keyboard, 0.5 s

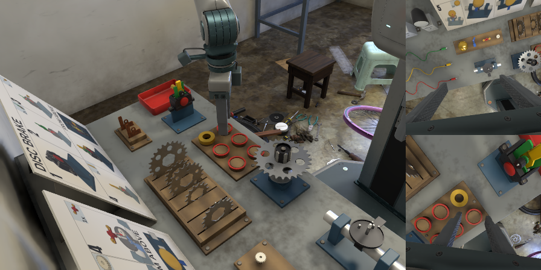R 12 549 677, 0 100 0, 14 0 99, 57. L 253 267 236, 0 100 0, -50 0 87, 128. Base. Camera 1430, -5 66 75, 100 8 0

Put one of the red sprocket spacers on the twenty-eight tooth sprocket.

R> d1 f6
